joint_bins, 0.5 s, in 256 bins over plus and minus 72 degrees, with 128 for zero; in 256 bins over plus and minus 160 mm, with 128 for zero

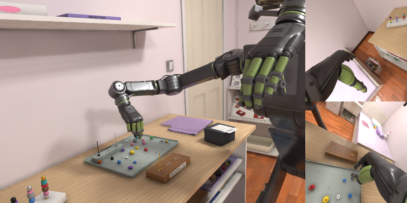R joints 57 51 -44 60 99 -100 -88, 488 -377 142, -5 -2 -100, -7 100 -1, 7, tips 15 31 125, 15 63 126, 7 43 74, -10 40 66, -21 39 59. L joints 81 42 -41 105 60 -110 43, 509 227 403, 0 0 -100, -100 0 0, 96, tips 15 12 123, 21 -106 124, 4 -106 125, -13 -107 122, -28 -104 102. Torso joints 442. Base. Camera 934 502 511, -51 -83 -22, -84 53 -7

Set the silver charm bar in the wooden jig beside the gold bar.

130 137 133 102 129 144 144 18 128 128 128 128 128 128 128 128 128 128 128 128 128 128 128 128 128 128 128 128 128 128 255 128 128 128 128 128 128 128 128 128 128 128 128 128 128 128 128 128 128 128
